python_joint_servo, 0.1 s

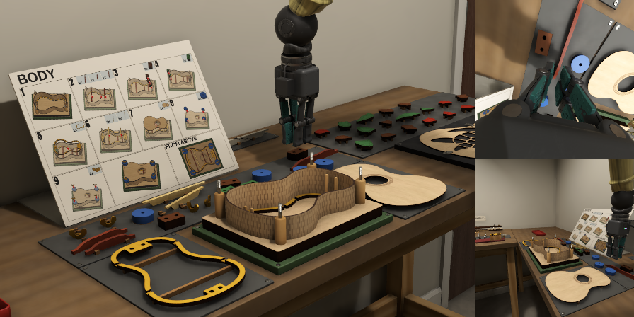R joints 135 16 -3 104 -18 -30 100, 724 -363 955, 0 1 -100, -99 15 0, 15. Torso joints 710. Base. Camera -67 938 1437, 56 -76 -33, -81 -58 -4
arm.servo_j([2.350, 0.278, -0.046, 1.816, -0.309, -0.532, 1.753])
arm.gripper.move(0.015)
torso.move(0.710)
base.move(0.000, 0.000, 0.000)

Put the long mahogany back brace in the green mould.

arm.servo_j([2.364, 0.289, -0.048, 1.820, -0.320, -0.541, 1.754])
torso.move(0.712)
